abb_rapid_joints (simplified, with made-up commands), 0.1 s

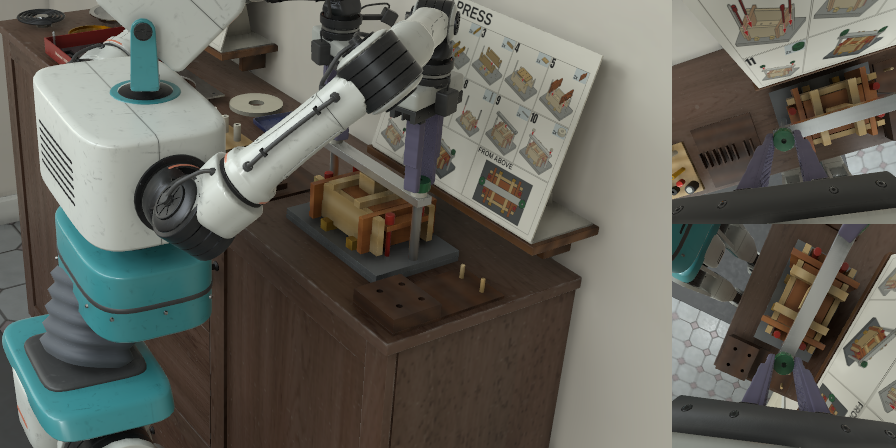R joints 139 23 -126 87 -45 83 113, 465 -141 165, 0 0 -100, 92 39 0, 32. L joints 114 25 -87 90 -68 103 -116, 442 94 163, 0 0 -100, -6 -100 0, 34. Torso joints 356. Base. Camera -438 -1458 913, 44 77 -46, 88 -48 5
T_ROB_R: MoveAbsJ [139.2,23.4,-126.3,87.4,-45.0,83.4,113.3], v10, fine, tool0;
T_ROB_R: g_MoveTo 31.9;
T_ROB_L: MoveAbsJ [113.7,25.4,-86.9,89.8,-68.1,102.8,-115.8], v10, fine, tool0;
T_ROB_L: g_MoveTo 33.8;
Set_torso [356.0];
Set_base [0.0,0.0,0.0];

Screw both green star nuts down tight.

T_ROB_R: MoveAbsJ [139.9,23.0,-127.3,87.6,-44.2,82.7,137.4], v40, fine, tool0;
T_ROB_R: g_MoveTo 22.2;
T_ROB_L: MoveAbsJ [113.5,25.4,-86.5,89.7,-68.3,103.1,-140.3], v20, fine, tool0;
T_ROB_L: g_MoveTo 24.0;
Set_base [-0.2,0.1,0.0];
